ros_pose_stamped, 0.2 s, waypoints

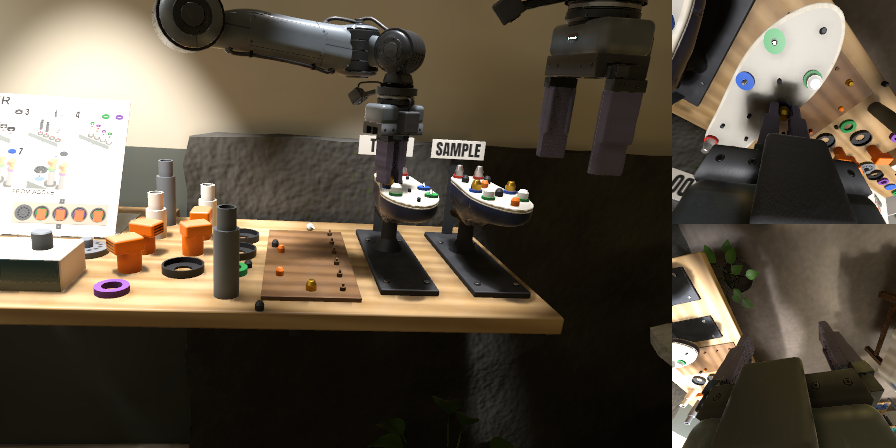R 526 -100 286, 0 0 -100, 0 -100 0, 94. L 416 293 181, 1 -1 -100, -86 -51 0, 17. Base. Camera 239 -600 345, 10 96 -27, 99 -8 6
right_pose: {position: {x: 0.5255, y: -0.1004, z: 0.2858}, orientation: {x: -1.000, y: 0.000, z: 0.000, w: 0.000}}
right_gripper: {position: 0.0940}
left_pose: {position: {x: 0.4164, y: 0.2929, z: 0.1815}, orientation: {x: 0.870, y: -0.493, z: 0.005, w: 0.002}}
left_gripper: {position: 0.0166}
base: {forward: 0.0000, left: 0.0000, turn_left: 0.000}

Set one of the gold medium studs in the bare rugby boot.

right_pose: {position: {x: 0.5252, y: -0.1009, z: 0.2853}, orientation: {x: -1.000, y: 0.000, z: 0.000, w: 0.000}}
left_pose: {position: {x: 0.4158, y: 0.2928, z: 0.1807}, orientation: {x: 0.581, y: -0.814, z: 0.003, w: 0.003}}
left_gripper: {position: 0.0100}
base: {forward: -0.0003, left: 0.0000, turn_left: 0.000}
